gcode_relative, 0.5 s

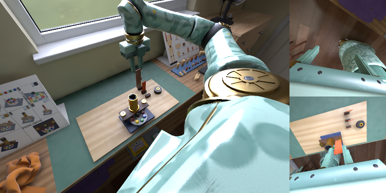R 421 -381 1021, 0 0 -100, -27 -96 1, 27. L 243 297 673, 0 0 -100, 0 -100 0, 110. Base. Head -52 49. Camera 130 -62 1328, 40 -52 -76, -79 -61 0

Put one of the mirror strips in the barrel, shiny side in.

T1 G91 G1 X-3.6 Y54.5 Z4.8 A0.4 B0.4 C0.0 S19.2
